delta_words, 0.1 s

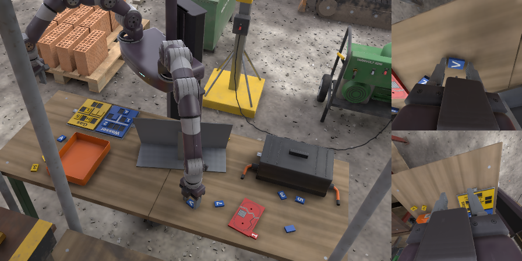R -680 1075 1391, 0 100 1, 36 -1 93, 50. L 41 1249 884, 0 100 1, -72 -1 69, 50. Base. Camera 1270, 3 69 72, 100 -5 0

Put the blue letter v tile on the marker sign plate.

R right 0 L down 3 away 1 tipaway 0 B500500500
